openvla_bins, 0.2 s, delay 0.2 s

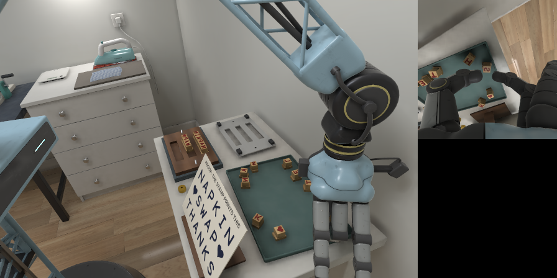R 238 165 513, 12 83 54, -20 55 -81, 18, tips 0 -22 158, 30 122 159, 0 20 160, -30 123 159. Base. Camera 502, -12 -82 -57

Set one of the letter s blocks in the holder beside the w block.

128 131 129 128 128 128 30 128 128 128 128 128 128 128 128 128 128 128 128 128 128 128
